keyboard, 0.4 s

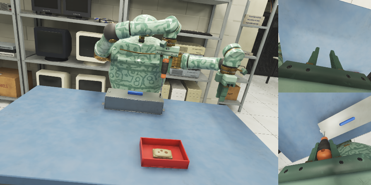R 158 234 958, 1 100 -1, -97 1 22, 31. L 429 313 854, 0 100 1, -1 1 -100, 36. Base. Camera 463, 4 36 93, 99 -12 0

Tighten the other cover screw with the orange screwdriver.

R> d2 s2 e48 x31
